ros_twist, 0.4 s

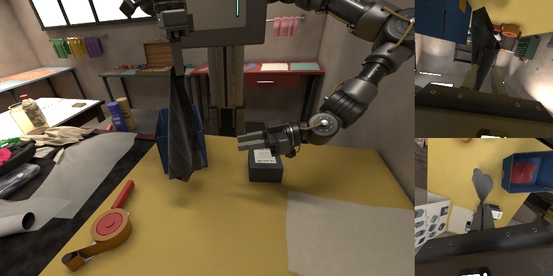R 497 -35 1254, 0 0 -100, -86 -50 0, 2. L 487 118 1038, 9 -97 -21, 100 9 -1, 30. Base. Camera 957 141 1366, -81 -22 -54, -20 98 -8

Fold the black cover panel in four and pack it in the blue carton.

right_twist: {linear: {x: 0.000, y: 0.000, z: 0.000}, angular: {x: 0.00, y: 0.00, z: 0.00}}
right_gripper: {position: 0.000}
left_twist: {linear: {x: 0.000, y: 0.000, z: 0.000}, angular: {x: 0.00, y: 0.00, z: 0.00}}
left_gripper: {position: 0.030}
cmd_vel: {linear: {x: 0.000, y: 0.000}, angular: {z: 0.000}}
